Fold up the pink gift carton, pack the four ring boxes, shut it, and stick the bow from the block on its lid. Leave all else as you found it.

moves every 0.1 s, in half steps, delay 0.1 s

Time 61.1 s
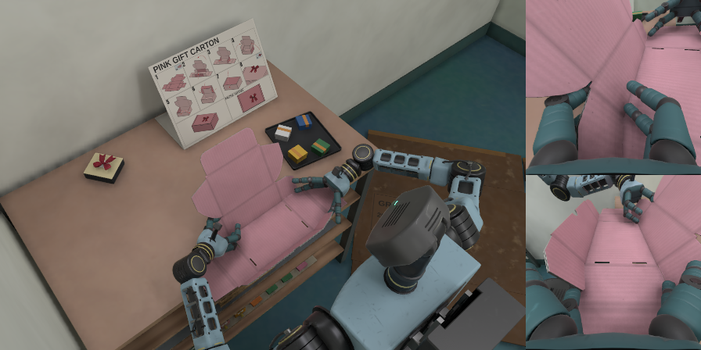C552 R543810459427534440436497577112t519403610i519594613m481579625r481444636e648772457 L479810439539541582586515451034t519525631i519475631m481475631r481524631e485802324

hold
R499502502500504500500 L503518502t500492500i500501500r500503501
R502500504500514500500 L507516500t500488500i500499500r500501500
R505498503500524500500 L509514496t500488500
R509498505502532501500 L512514496t500499499i500507499m500506499r500494499
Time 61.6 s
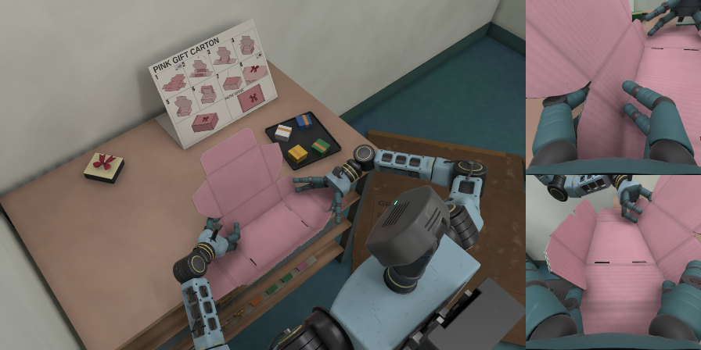C552 R544810460425534443439497579112t519403610i519594613m481579625r481446637e649771456 L479810439539541582586515451027t519517631i519473631m481475631r481522630e485802324

R508498507502532501500 L511514493t500494495i500523493m500521493r500481494
R496498514 L511514493t500485490i500537484m500534484r500469485
R482498522 L511512493t500479488i500541478m500536480r500465480
R474498528 L509510493t500486492i500532482m500523486r500471483
R472500527500502500500 L509510493t500488495i500527484m500522487r500470482
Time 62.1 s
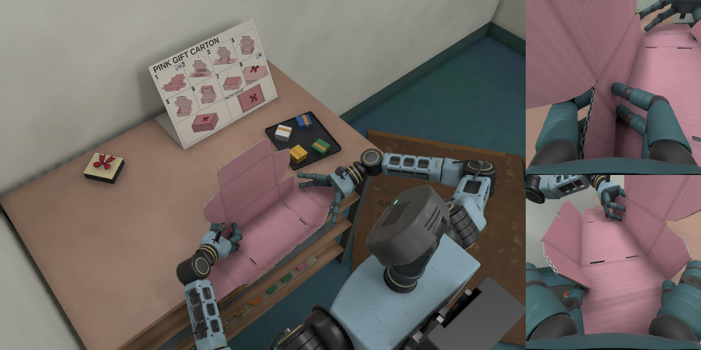C552 R543810463417534456452497588112t519403611i519594613m481579624r481449637e654768454 L481811438539542582586516451000t519504624i519490626m481495624r481510626e486803322

R481500516 L510510492m500523486
L511512493
L508514495
L507516497i500528483m500524484
hold
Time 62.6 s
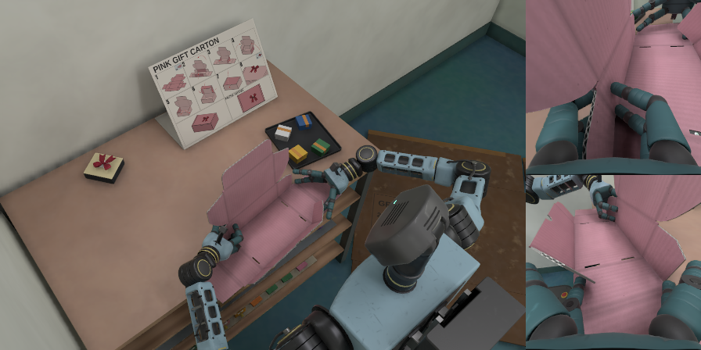C552 R540810466417534456452497588112t519403611i519594613m481579624r481449637e651770455 L482811437538541583586517452000t519503625i519490627m481494625r481509627e487803321

Lm500523485
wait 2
R499500502500500500500t500502502m500515488r500469485 L503516499497502501500t500491495i500525485m500521487r500475484
R497500505500498500500r500446463 L503516499497504501500t500495498i500520490m500516492r500480489
R498500508500496500500r500444455 L503516499497506501500t500498500i500516493m500512495r500484492
R498500508500496500500t500501501r500468471 L503516499498506499500t500499500i500514494m500509496r500486493
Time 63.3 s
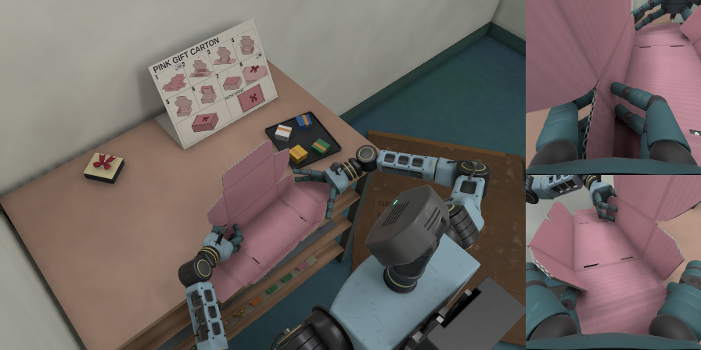C552 R540810466417534456452497588112t519404612i519594613m481588618r481427629e651771455 L483811437539541582586517451000t519503625i519490627m481494626r481508627e487803321

R498500508500496500500t500501501r500496496 L503516499498506499500t500501501i500512495m500507497r500489495
R499498506500496500500r500504505 L503516499499506502500i500511496m500506498r500490496
R499500509500494500500r500505505 L503516499499506502500t500502501i500510496m500505498r500492496
R498500508500494500500 L503516499497506501500t500502501i500509497m500504498r500492497
R495500501500488500500 L503516499497508501500i500509497m500504498r500493497
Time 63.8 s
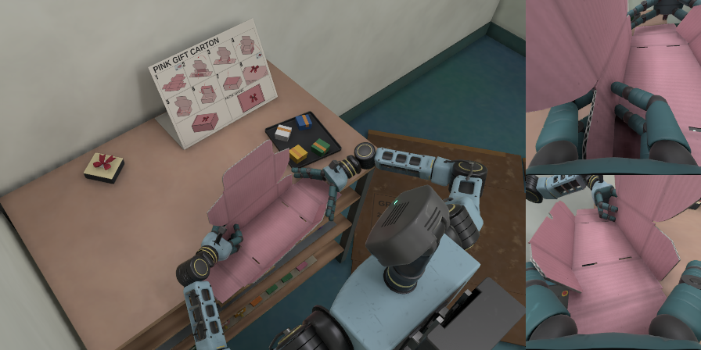C552 R540810468419534453449497586112t519405613i519594613m481592615r481403610e649772456 L483811437542541581584517448000t519504626i519488628m481493627r481508627e486803322

R493502496500482500500 Li500508497r500494498
R492502490500476500500 L501516498499508502500t500501501m500503499
R490504489500474500500 Lr500495499
R490502489500478500500 L500516500499506502500i500508497
hold
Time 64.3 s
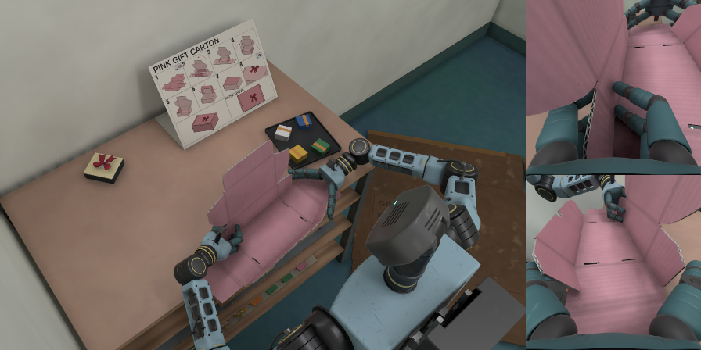C552 R539810467425534443439496579112t519405613i519594613m481592615r481407614e643774458 L483811437546541579581517444002t519506627i519488628m481492627r481507626e485802323

R496502495501492498500 Lr500496499
hold
hold
R497500498i500497502 Lm500503499
hold
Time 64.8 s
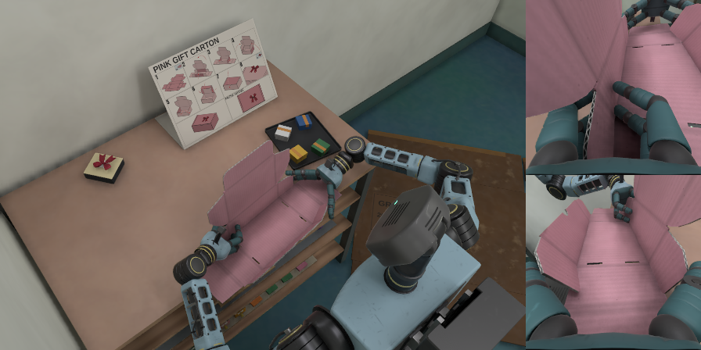C552 R539810466429534439434496575112t519405613i519596611m481592615r481407614e640775459 L483811437546541579581517444003t519507627i519487628m481492627r481507626e485802324

R498500499500500500500i500497503 L498500499500500500500
hold
hold
R499500497i500499501
L501502498
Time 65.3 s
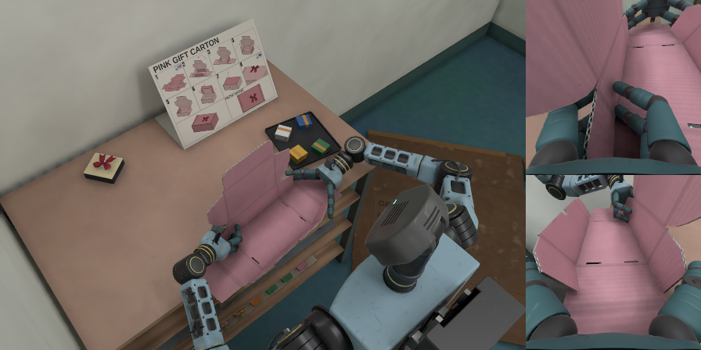C552 R538810467428534439434496575112t519405613i519595612m481592615r481407614e640775459 L483811437546541579581516444003t519507627i519488628m481492627r481508627e485802323

hold
R499500495498496499500 L501506498
R497500489498490499500i500498502 L505512496499502502500
R496500488499486497500 L507514497
Ri500497502 L507516497
hold
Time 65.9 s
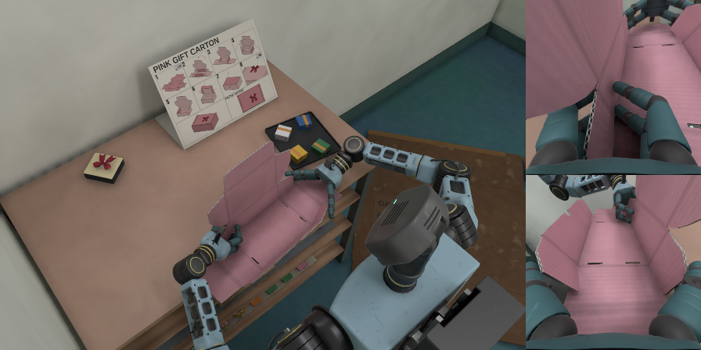C552 R539810466430534437432496573112t519406613i519596611m481592615r481407614e639776459 L483811436547541579581517443003t519507627i519488628m481492627r481507627e485802323

R497502493
hold
R498500499500498500500 L501514498
Ri500503497
Ri500504496
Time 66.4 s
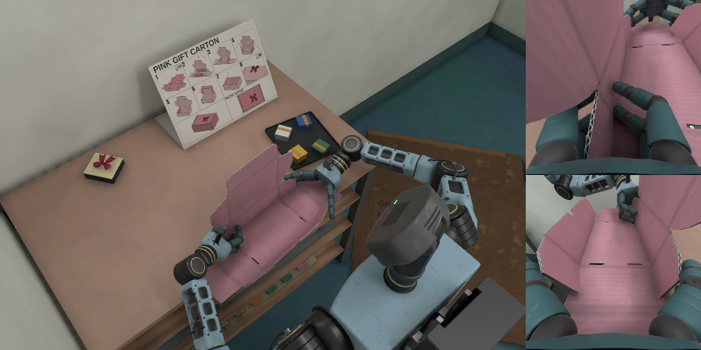C552 R538810465433534435430497571112t519405613i519590616m481592615r481407614e638776459 L483811436547541578580517443002t519507627i519488628m481491627r481506626e485802323

Ri500505496
Ri500506495
Ri500507494
hold
hold
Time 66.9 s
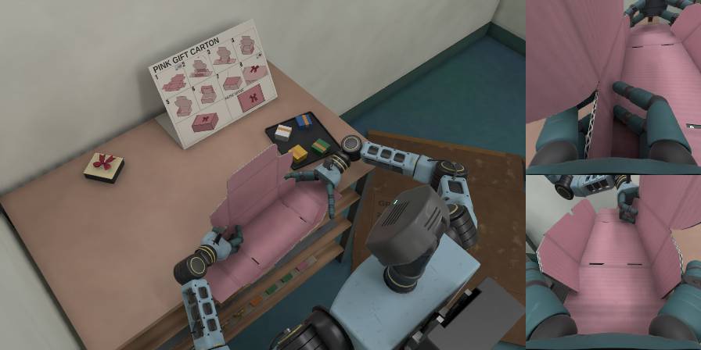C552 R538810465433534434429497571112t519405613i519595612m481592615r481407614e637776459 L483811436547541578580517443002t519507627i519488628m481491627r481506626e485802323

hold
Ri500499501
Ri500498502
Ri500497502
Ri500497502
R499500497
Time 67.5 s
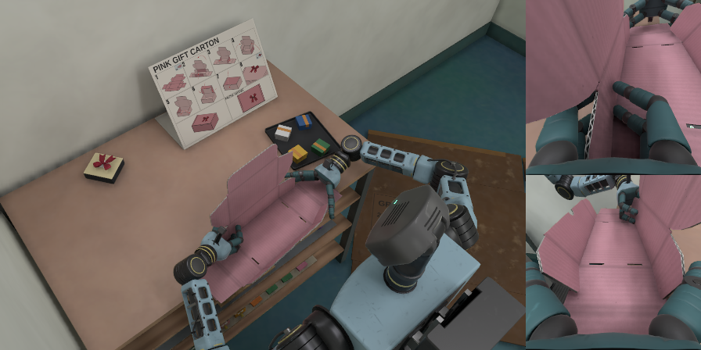C552 R538810465433534434429497571112t519405613i519594613m481592615r481407614e637776459 L483811436547541578580517443002t519507627i519488628m481491627r481506626e485802323

hold
hold
Ri500505496
Ri500506495
Ri500506495
Ri500503497
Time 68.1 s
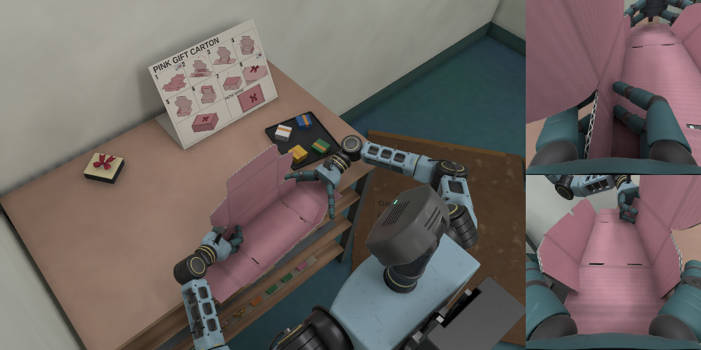C552 R538810465433534435429497571112t519406613i519594613m481592615r481407614e638776459 L483811436547541578580517443002t519507627i519488628m481491627r481506626e485802323

hold
hold
Ri500498501
Ri500498502
Ri500497502
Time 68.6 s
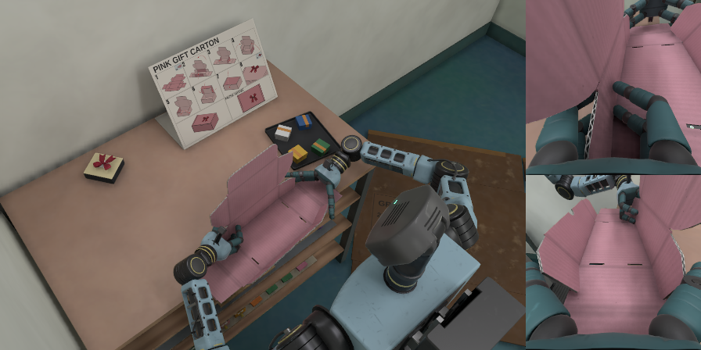C552 R538810465433534434429497571112t519406613i519596611m481592615r481407614e637776459 L483811436547541578580517443002t519507627i519488628m481491627r481506626e485802323

R498500499i500497503m500495504r500506505
Rm500494505
hold
Rm500494505r500506505
Rm500494505r500506505
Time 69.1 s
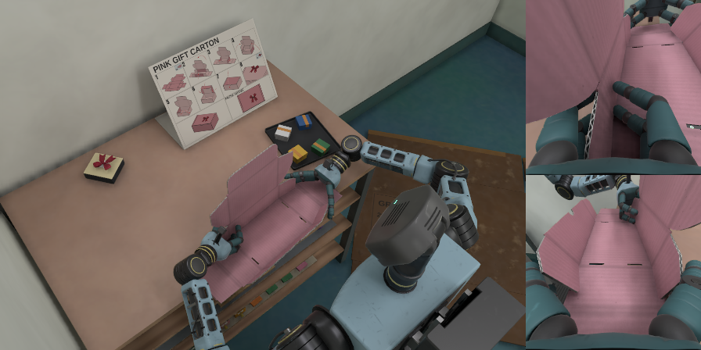C552 R538810465433534435429496571112t519406613i519593614m481587619r481412618e637776459 L483811436547541578580517443002t519507627i519488628m481491627r481506626e485802323

Rm500494504r500506504
Rm500494504r500506504
Rm500495504r500506504
Rm500496503r500506504
Ri500499500r500507504
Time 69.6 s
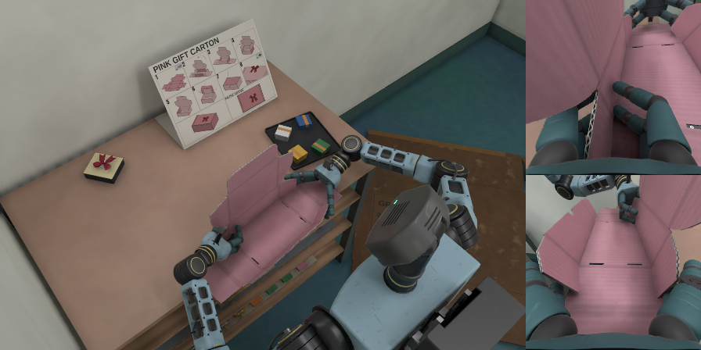C552 R538810465433534435429497571112t519405613i519592615m481582623r481420624e637776459 L483811436547541578580517443002t519507627i519488628m481491627r481506626e485802323

Rr500507504
Rr500507504
Rr500507503
Rr500507503
Rr500507503
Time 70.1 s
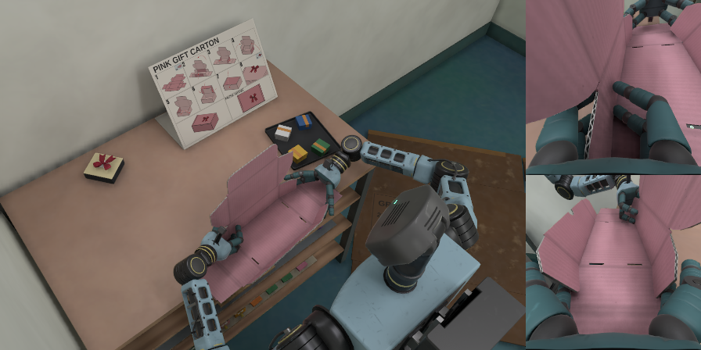C552 R538810465433534435429497571112t519405613i519590616m481580624r481429629e637776459 L483811436547541578580517443002t519507627i519488628m481491627r481506626e485802323

Rr500507503
Rr500507503
R497500498r500507503
R496500495r500507502
Rr500507502
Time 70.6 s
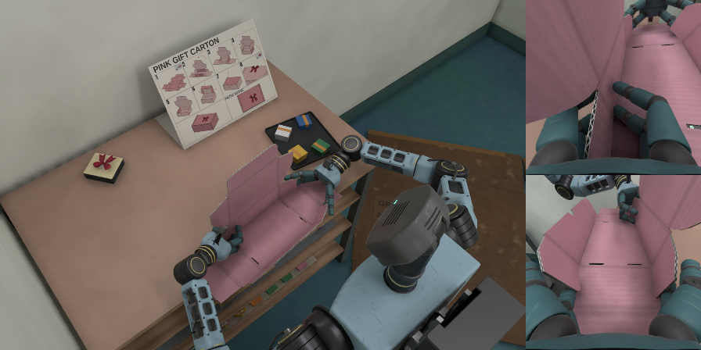C552 R538810465433534435429497571112t519406613i519590617m481580624r481438633e637776459 L483811436547541578580517443002t519507627i519488628m481491627r481506626e485802323

Rr500507502
Rr500507502
Rr500507502
Rr500507502
Rr500507502
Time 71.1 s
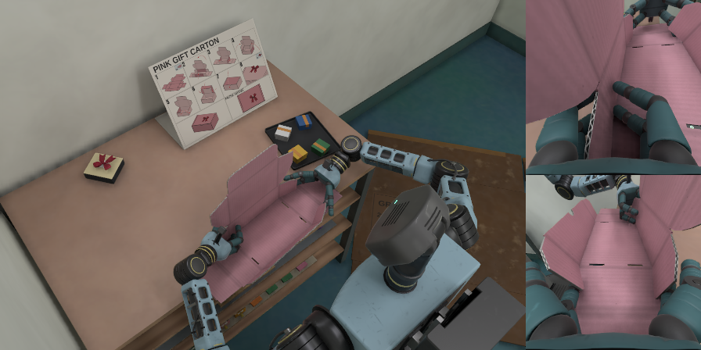C552 R538810465433534434429497571112t519406613i519590617m481580624r481443634e637776459 L483811436547541578580517443002t519507627i519488628m481491627r481506626e485802323

hold
hold
hold
hold
hold
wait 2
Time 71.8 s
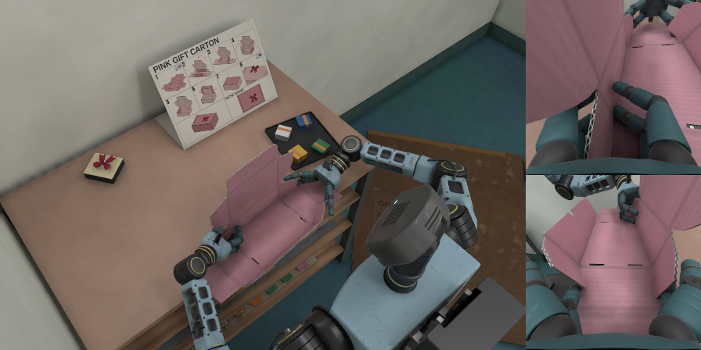C552 R538810465433534434429497571112t519406613i519590617m481580624r481446635e637776459 L483811436547541578580517443002t519507627i519488628m481491627r481506626e485802323

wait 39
R498500492i500499500
R499498486
R500498484500498500500
Ri500502499
hold
hold
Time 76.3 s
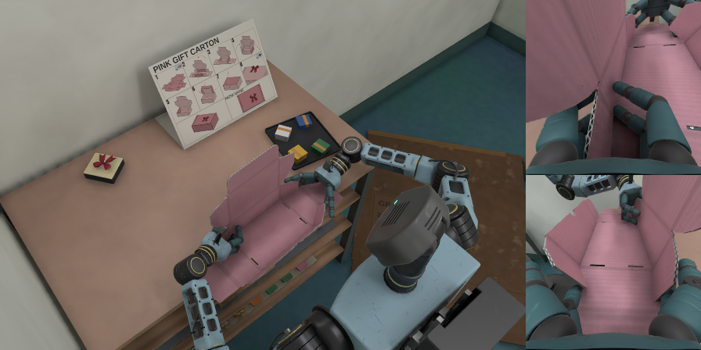C552 R538810463433535434429497570112t519406613i519587618m481580624r481447636e638776459 L483811436547541578580517443002t519507627i519488628m481491627r481506626e485802323

hold
R498500499
Ri500503498m500492504r500494497
Rm500490505r500498498
hold
Rm500496502r500504500
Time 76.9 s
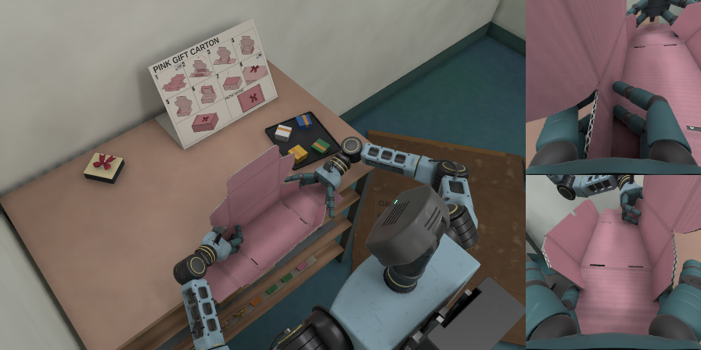C552 R538810463433534434429497570112t519406613i519592615m481575627r481444634e638776459 L483811436547541578580517443002t519507627i519488628m481491627r481506626e485802323

Rm501500500
Rm500502499r501503500
Rm500501499r500501499
hold
hold
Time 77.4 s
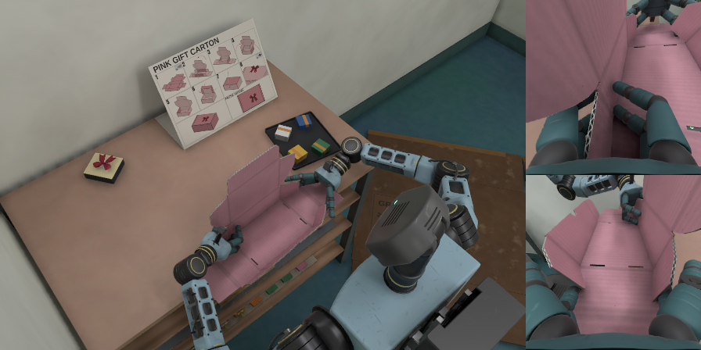C552 R538810463433534434429497570112t519406613i519592615m481575627r481445633e638776459 L483811436547541578580517443002t519507627i519488628m481491627r481506626e485802323

hold
hold
hold
R500500500
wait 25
Rm500495503r500503499
Rm500490504r500509501
hold
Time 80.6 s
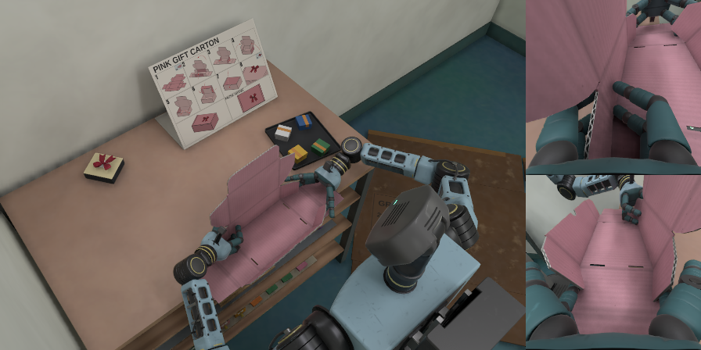C552 R538810463433534434429497570112t519406613i519592615m481575627r481445632e638776459 L483811436547541578580517443002t519507627i519488628m481491627r481506626e485802323

Rm500493502
Rr501505500
Rr502503500
Rr502501500
hold
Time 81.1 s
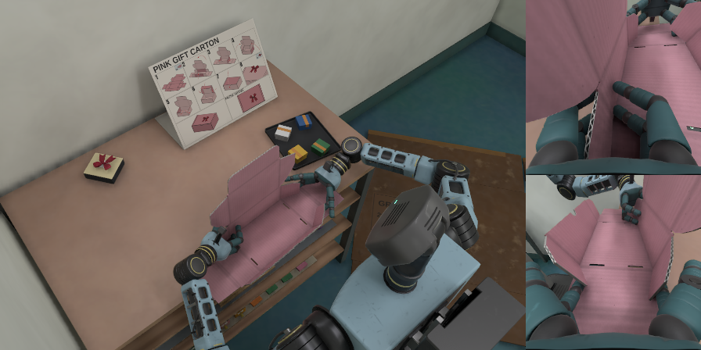C552 R538810463433534434429497570112t519406613i519592615m481568629r481450633e638776459 L483811436547541578580517443002t519507627i519489628m481491627r481506626e485802323

hold
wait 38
R499500495500506500500m500498501r500501500
R500500488500510500500m500499500
R500500488500510500500m500501500r500499500
Rm500504499r500497500
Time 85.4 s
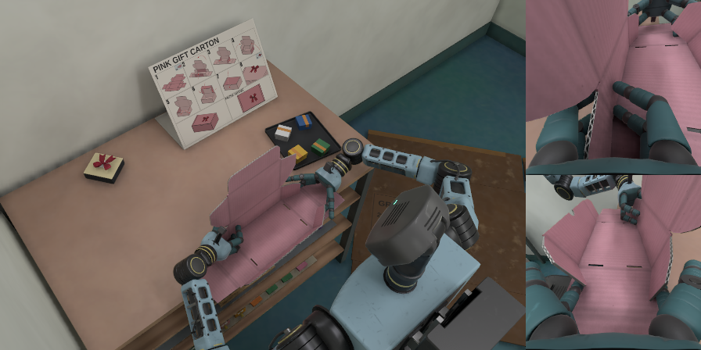C552 R539810462431534436431496572112t519406613i519592615m481568629r481449632e640776459 L483811436547541578580517443001t519507627i519489628m481491627r481506626e485802323

Rm500507498r500493501
Ri500501499m500523485r500471490
Rm500530477r500454475
Ri500502498m500522482r500453466
Rm500509493r500474480
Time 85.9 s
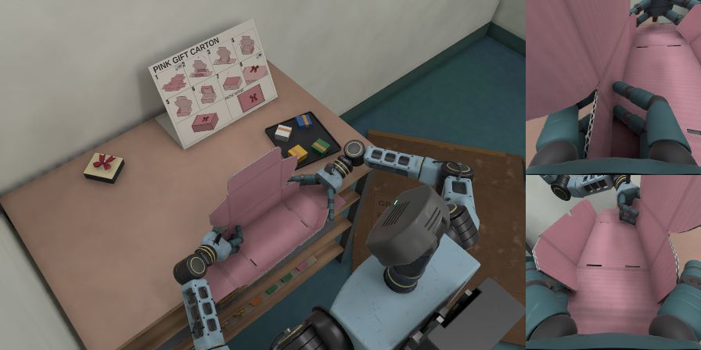C552 R539810461430534437432497574112t519406613i519593614m481592615r481417622e641775458 L483811436547541578580517443001t519507627i519489628m481491628r481506626e485802323

Rm500489509r500514510
Rm500486511r500513512
Rm500486511r500513512
Rm500485510r500515510
Rm500484509r500515509
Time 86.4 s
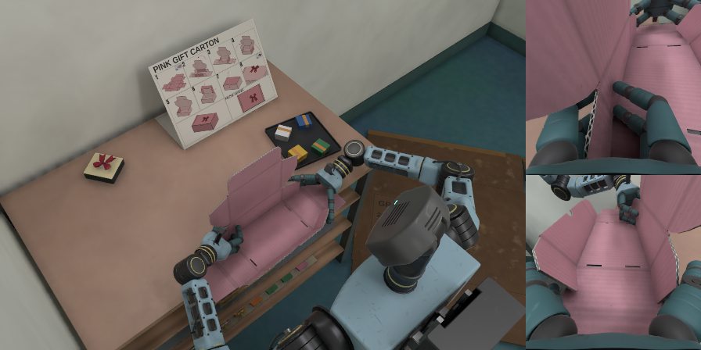C552 R539810461430534437432497574112t519406613i519594613m481583622r481415621e641775458 L483811436547541578580517443001t519507627i519489628m481491628r481506626e485802323

Rm500484508r500516509
Rm500484507r500516508
Rm500483506r500517507
Rm500483505r500514505
Rm500483505r500511503
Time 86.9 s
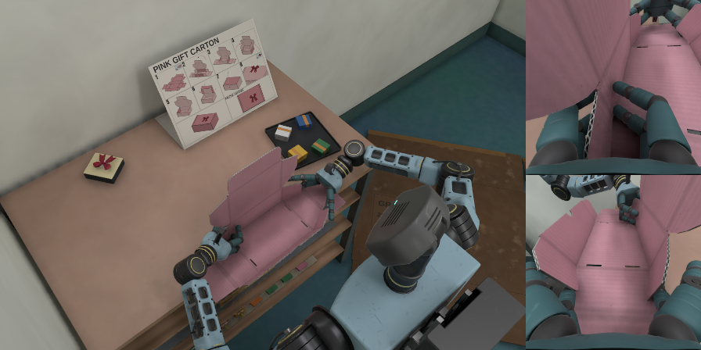C552 R538810461430534437432496574112t519406613i519594613m481564632r481437633e641775458 L483811436547541578580517443001t519507627i519489628m481491628r481506626e485802323

Rm500483504r500512503
Rm500483503r500514503
Rm500483503r500515503
Rm500486501r500513502
Rm500491500r500507500
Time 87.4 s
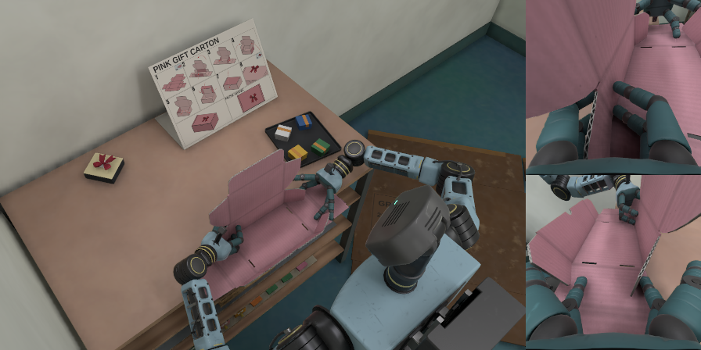C552 R539810461430534437432496574112t519406613i519594613m481547636r481453637e641775458 L484811436547541578580517443001t519507627i519490628m481491628r481506626e485802323

Rm500495500r500499499
Rr500494497
R508500502500508500500m500498500r500496499
R528500512500524500500m500499500r500501501 L500516500
R540496515498532499500m500502501r500502502 L500518500
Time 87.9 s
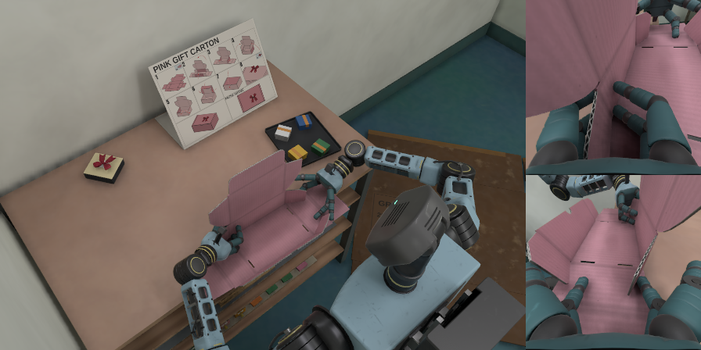C552 R539810462429534439434496575112t519406613i519594613m481544636r481453635e642775458 L484811436547541578580517443001t519507627i519490628m481491628r481506626e485802323

R543490507498522499500m500504501r500499501 L500520500
R532486494500506500500m500518496r500483495
R521486480500494500500m500542481r500460483
R507488474498490499500m500553468r500458480
R488492469497492498500m500538476r500465480
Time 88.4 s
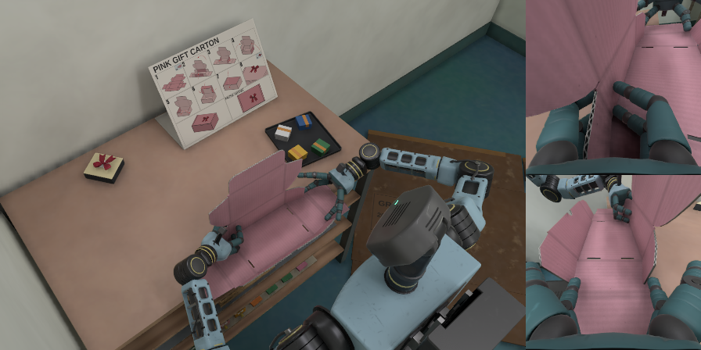C552 R546808462423534446441496581112t519406613i519594613m481569629r481433631e652770455 L484811436547541578580517443001t519507627i519490628m481491628r481506625e485802323

R471496471495496497500m500517487r500475481
R460498469m500501499r500484485
R463498473495500497500m500498502r500489489
R474500482r500494493
Rr500498497
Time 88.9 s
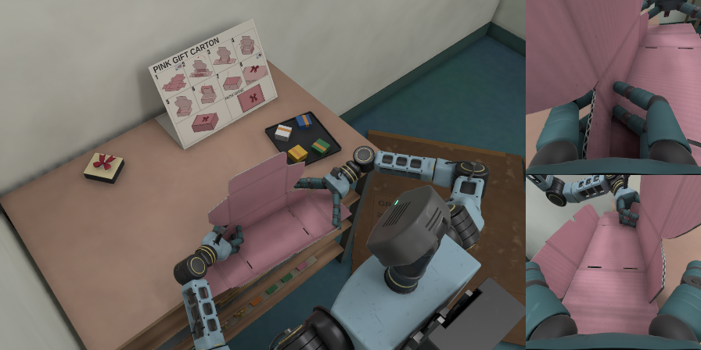C552 R541807456425534443439500579112t519406613i519594613m481595612r481401608e650771456 L484811436547541578580517443001t519507628i519490628m481490628r481506625e485802323

Rr500499499
Rr500500499
Rr500501501
Rr500502502
Rm500490508r500506506
Rm500486512
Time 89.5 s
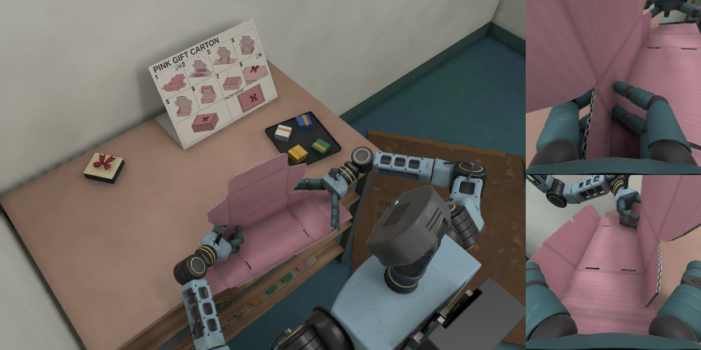C552 R540807455426534442439501579112t519406613i519594613m481595613r481401608e649772456 L484811436547541578580517443001t519507627i519490628m481490628r481505625e485802323

Rm500486511r500506506
Rm500485510
Rm500484509r500508507
Rm500484509r500513512
Rm500485507
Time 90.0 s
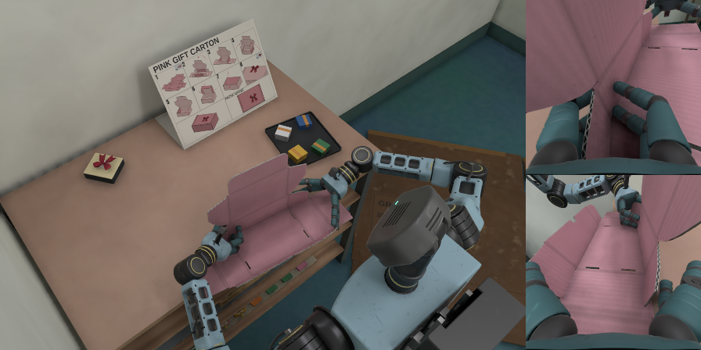C552 R541807455426534442439501579112t519406613i519594613m481574628r481404611e649772456 L484811436547541578580517443001t519507627i519490628m481490628r481505625e485802323

Rm500489504
Rm500495502r500511509
Rm500496501
Rm500495501
Rm500496501
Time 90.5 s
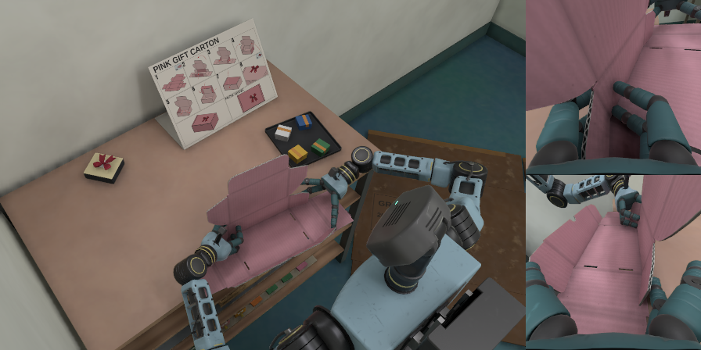C552 R540807455426534442439501579112t519406613i519594613m481562634r481409616e649772456 L484811436547541578580518443001t519507627i519490628m481489628r481505625e485802323

Rm500496500
Rm500496500
Rm500496500
R502498504m500538479r500496497
R517492515500500500500m500544473r500496496
R536492514502504501500m500538476r500495495
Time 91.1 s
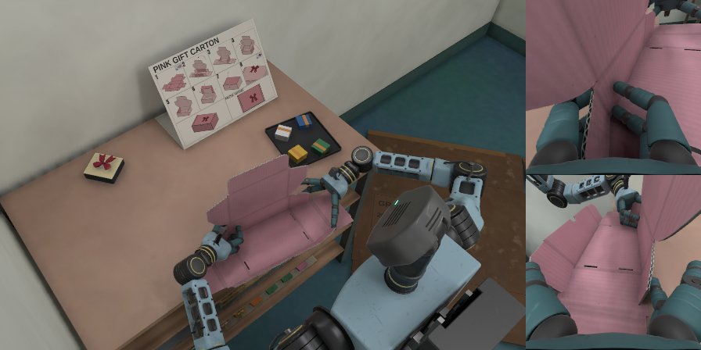C552 R541806455426534442439501579112t519406613i519594613m481571629r481408615e649772456 L484811436547541578580517443001t519507627i519490628m481489628r481505625e485802323

R550502502509510505500m500515488r500498498
R552512480511518509500m500502498
R542516462514520508500r500501501
R521514457510518506500
R494508459509510505500
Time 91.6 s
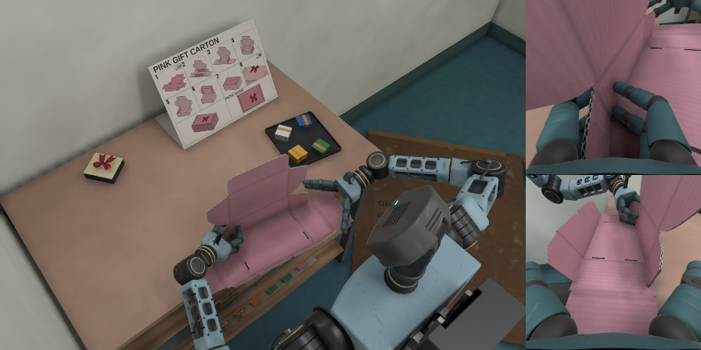C552 R550807453420534451446494584112t519406613i519594613m481595613r481405612e659765452 L484811436547541578580517443001t519507627i519490628m481489628r481505625e485802323

R470500468
R453496477
R453494486502500501500e477524512
R465496493e482514510
hold
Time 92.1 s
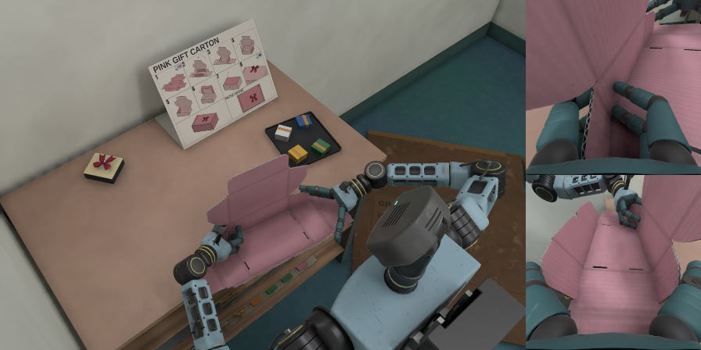C552 R544807448418534455449490585112t519405612i519594613m481595613r481405613e659765452 L484811436547541578580517443001t519507627i519490628m481489628r481505625e485802323

hold
hold
hold
Rt500502502m500494505r500505504
Rm500489509r500511509
Rm500490508r500514511
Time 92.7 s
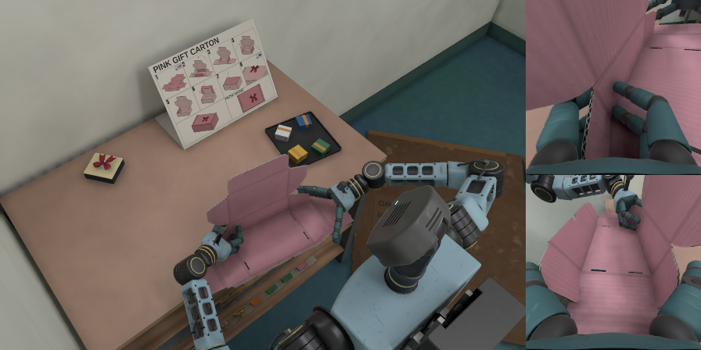C552 R543807448418534454449490585112t519404612i519594613m481594613r481406613e658766453 L484811436547541578580518443001t519507627i519490628m481489628r481505625e485802323

Rm500496504r500515511
Rt499503503m500502499r500515510
Rm501504497r500516509
Rm501501499r500516508
Rt500501500m500495504r500517507
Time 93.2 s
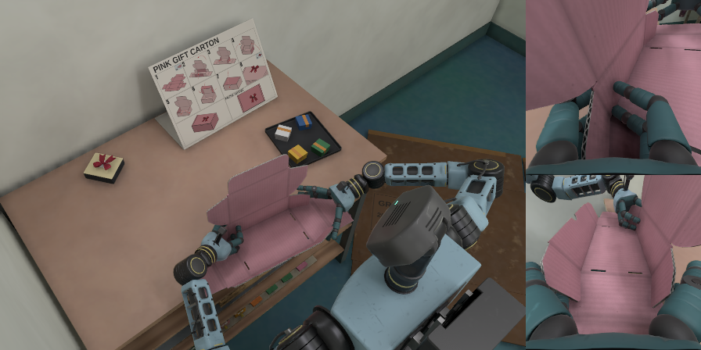C552 R543807448418534455449490585112t518406613i519594613m481589618r481425628e658766453 L484811436547541578580518443001t519507627i519490628m481489628r481505625e485802323

Rr500517506
R497500501m500494504r500517505
Rm500496503
Rm500497502r501510502
Rt500496497m501497502r501506501
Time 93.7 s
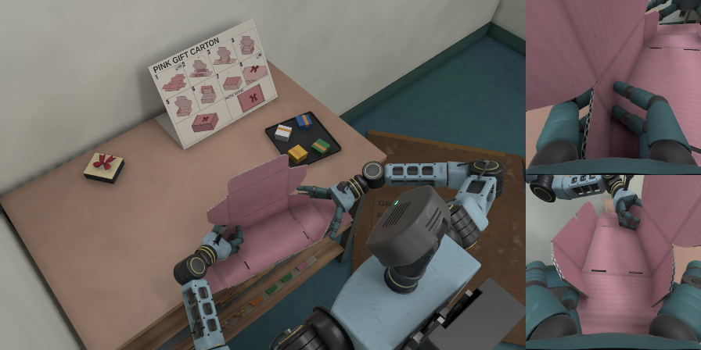C552 R543807448417534455449490585112t518410616i519594613m481585621r481443635e658766453 L484811436547541578580518443001t519507627i519490628m481489628r481505625e485802323

Rr502505501
Rr502503501
hold
R497502501
R496504502
hold
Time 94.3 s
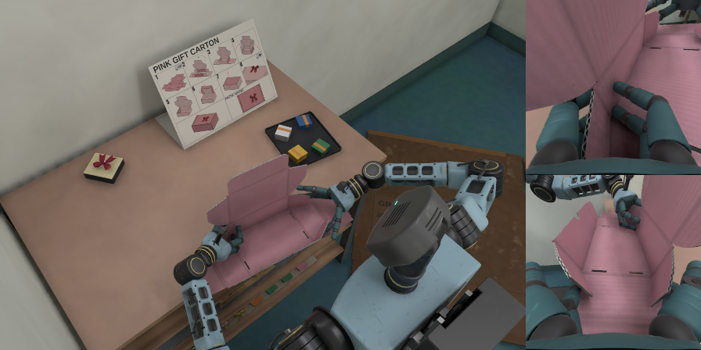C552 R543807448418534455449490585112t518406613i519594613m481582623r481445635e658766453 L483811436547541578580518443001t519507627i519490628m481489628r481505625e485802323

hold
hold
Rm500496503r500494497
Rm500487507r500496497
Rm500491505
Rm500494503r500501499
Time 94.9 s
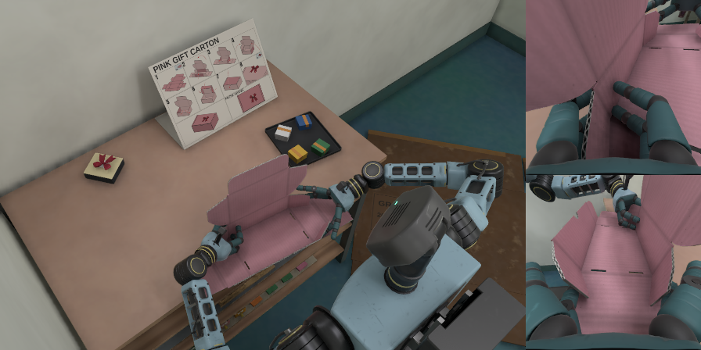C552 R542807448417534455449490585112t518406613i519594613m481580625r481440634e657766453 L483811436547541578580518443001t519507627i519490628m481489628r481505625e485802323

Rm500501499r500503500
Rm500503499
Rm500503498r500500499
Rm500501499r500499499
Rm500499500r500498498
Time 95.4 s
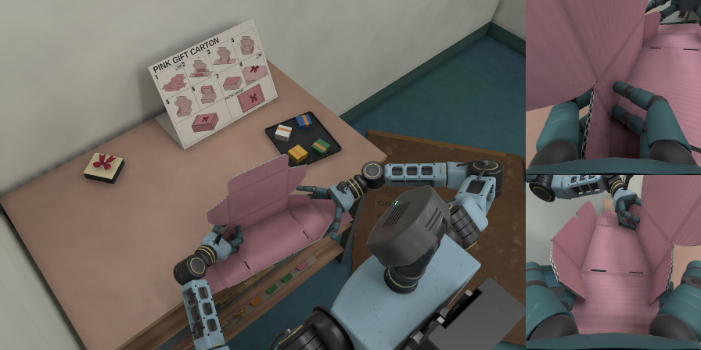C552 R542807448417534455449490585112t518406613i519594613m481578626r481440632e657766453 L483811436547541578580517443001t519507627i519490628m481489628r481505625e485802323

hold
hold
hold
hold
hold
